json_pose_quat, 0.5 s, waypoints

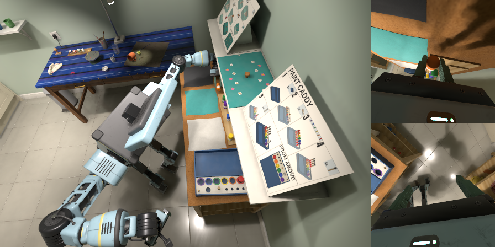R 469 -334 233, 0 0 -100, 0 -100 0, 110. L 286 694 48, 34 -59 -73, 86 50 0, 29. Base. Camera 672 -261 1127, -35 41 -84, 87 48 -12
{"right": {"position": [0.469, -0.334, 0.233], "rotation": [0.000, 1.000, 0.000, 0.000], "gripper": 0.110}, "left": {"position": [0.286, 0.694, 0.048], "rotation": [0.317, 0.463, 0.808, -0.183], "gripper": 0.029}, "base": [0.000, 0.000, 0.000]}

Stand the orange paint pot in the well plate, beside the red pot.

{"left": {"position": [0.294, 0.597, 0.064], "rotation": [0.119, 0.644, 0.750, -0.095], "gripper": 0.022}}
